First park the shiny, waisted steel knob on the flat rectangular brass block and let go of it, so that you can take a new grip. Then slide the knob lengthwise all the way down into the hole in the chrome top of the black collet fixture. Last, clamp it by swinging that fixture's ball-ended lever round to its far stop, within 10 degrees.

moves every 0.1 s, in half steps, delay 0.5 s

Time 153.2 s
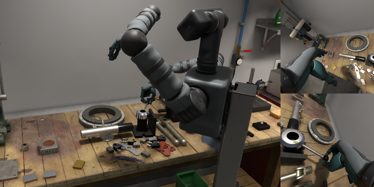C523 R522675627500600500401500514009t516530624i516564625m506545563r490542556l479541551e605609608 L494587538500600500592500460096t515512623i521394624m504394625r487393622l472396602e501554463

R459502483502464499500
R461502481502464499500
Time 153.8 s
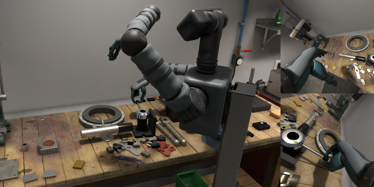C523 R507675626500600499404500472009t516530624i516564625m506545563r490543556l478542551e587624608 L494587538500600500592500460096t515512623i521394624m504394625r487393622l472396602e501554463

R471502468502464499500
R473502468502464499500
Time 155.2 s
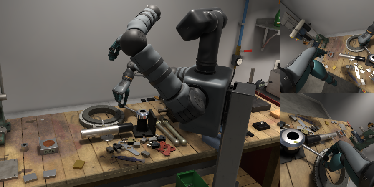C523 R488675613500600500444499417010t516529624i516563625m506545563r490543556l478542551e554625600 L494587539500600500592500460096t515512623i521394624m504394625r487393622l472396602e501553463

Rt501499500i498503500
Rt501495499i499506500m500500502r500499501l500499501
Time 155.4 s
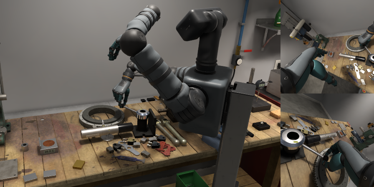C523 R488675613500600500444499417010t516529624i520563625m506545563r490543556l478542551e554625600 L494587538500600500592500460096t515512623i521394624m504394625r487393622l472396602e501553463

R505500496t500495499i499504500m500499506r500499502l500499504
Rt499497500i499503500m500498507r500498506l500499503
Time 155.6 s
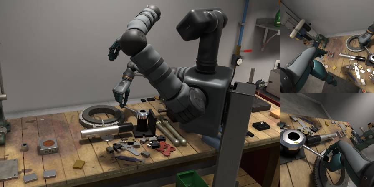C523 R489675613500600499444499417012t515527625i518563625m506545563r490543556l478542551e554625600 L494587538500600500592500460096t515512623i521394624m504394625r487393622l472396602e501554463

R503500497m500499507r500499504l501499505
R503498497t499498500i499504500m500500505r500498506l501499504
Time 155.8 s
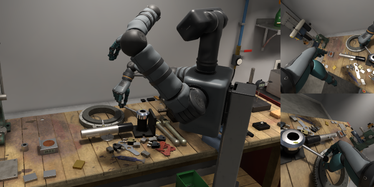C523 R488675613500600499444499417014t516526625i517565625m506545563r490543556l478542551e554625600 L494587538500600500592500460096t515512623i521394624m504394625r487393622l472396602e501554463

R503480497t500492500i500510500m500500502r500499505l501499504
R504460494t500490500i500511500m500501502r500499503
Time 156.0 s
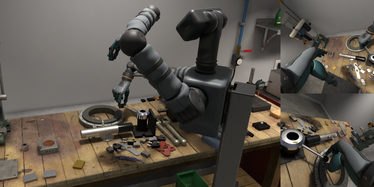C523 R488675613500600499444499417019t516523624i516569625m506544564r490543556l478541552e554625600 L494587538500600500592500460096t515512623i521394624m504394625r487393622l472396602e501554463

R511440485i500508500r500500502
R520428473l500500501
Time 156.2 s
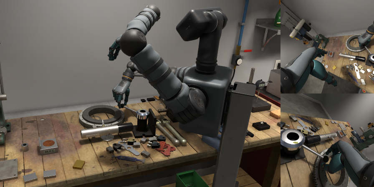C523 R489675613500600499444499417021t516521624i516570625m506543569r490541560l478540554e554625600 L494587538500600500592500460096t515512623i521394624m504394625r487393622l472396602e501553463

R526424467
R528428462e530478518
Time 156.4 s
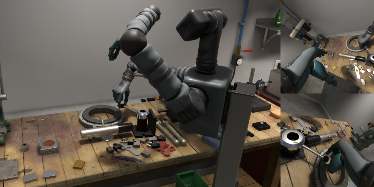C523 R489674613500600499444500417023t515520624i515573625m506543573r490540563l479539557e554624601 L494587538500600500592500460096t515512623i521394624m504394625r487393622l472396602e501553463

R522442468
R515462477
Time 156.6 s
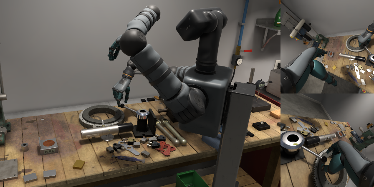C523 R489671613500600500444500417032t515515624i515579625m506543573r490540565l479539559e555624601 L494587538500600500592500460096t515512623i521394624m504394625r487393622l472396602e501553463

R508482486
hold
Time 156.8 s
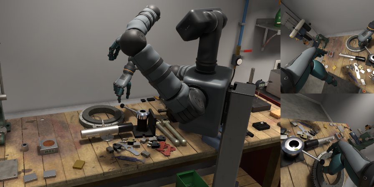C523 R491660609500600500444500417037t515511624i515582625m506544574r490540566l479539559e562622605 L494587538500600500592500460096t515512623i521394624m504394625r487393622l472396602e501553463

hold
hold
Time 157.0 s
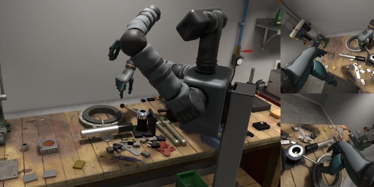C523 R494653606500600500444500417037t515511624i515583625m506544574r490540566l479539560e565620606 L494587538500600500592500460096t515512623i521394624m504394625r487393622l472396602e501553463

hold
hold
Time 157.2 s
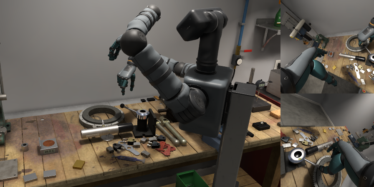C523 R495649604500600500444500417037t515511624i515583625m506544574r490540566l479539560e566619607 L494587538500600500592500460096t515512623i521394624m504394625r487393622l472396602e501554463

hold
hold
